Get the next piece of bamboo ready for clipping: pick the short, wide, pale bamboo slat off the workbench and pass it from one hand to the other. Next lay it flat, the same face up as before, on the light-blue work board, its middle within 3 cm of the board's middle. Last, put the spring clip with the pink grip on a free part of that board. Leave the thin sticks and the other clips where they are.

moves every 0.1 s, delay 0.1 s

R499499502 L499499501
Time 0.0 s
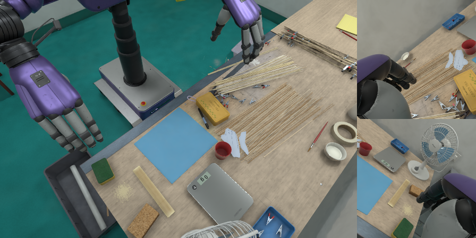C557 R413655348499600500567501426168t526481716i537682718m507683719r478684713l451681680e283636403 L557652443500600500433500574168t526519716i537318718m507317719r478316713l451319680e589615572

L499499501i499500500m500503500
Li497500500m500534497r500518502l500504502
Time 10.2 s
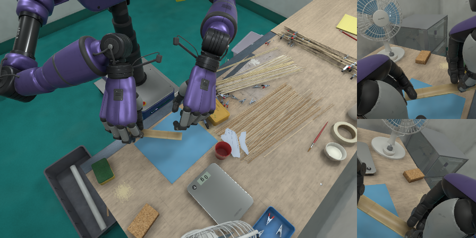C557 R457687359509600501495501400009t527564717i536596719m507601718r478599713l451598691e335653392 L493686370455589496494502600025t529454696i529381697m511424630r483430616l463432605e550628528

R498499522503490500500 L490505501e491501493
R498500517502493500500 L492504501e491502494
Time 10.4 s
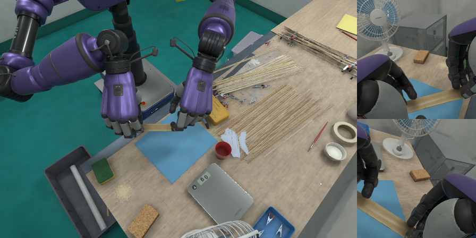C557 R457687364509600502504501400009t527564717i536596719m507601718r478599713l451598691e332653392 L491687370455589495494502600025t529454696i529381697m511424630r483430616l463432605e550627527

R498500509502496501500 L495501501
R499499504
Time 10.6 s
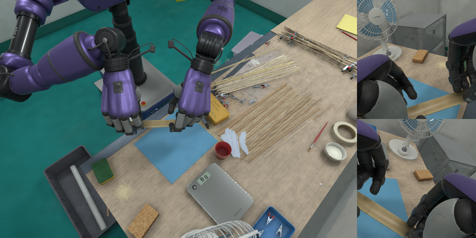C557 R456687366508600502507502400009t527564717i536596719m507601718r478599713l451598691e331653392 L490688370455589495493502600025t529454696i529381697m511424630r483430616l463432605e550626527

R500499502502500500500
hold
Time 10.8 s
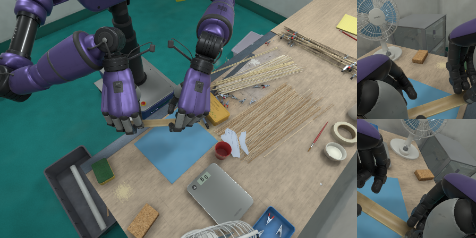C557 R456687367508600503507503400009t527564717i536596719m507601718r478599713l451598691e332653392 L490688370455589495493503600025t529454696i529381697m511424630r483430616l463432605e550626527

L498500501
L494504501e488503490
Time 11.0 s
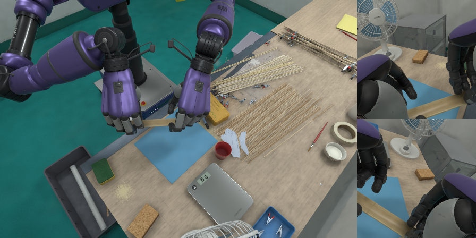C557 R456687367508600504507503400009t527564717i536596719m507601718r478599713l451598691e332653392 L490688370455589495493503600025t529454696i529381697m511424630r483430616l463432605e550626527

L491509500501501500500e484499489
L492511500501501500500e483505488
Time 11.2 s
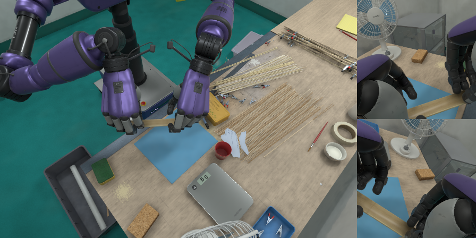C557 R457687367508600504507503400009t527564717i536596719m507601718r478599713l451598691e332653392 L488691370455589496494502600025t529454696i529381697m511424630r483430616l463432605e548624526

L496511501e486511490
L499509502500500500500
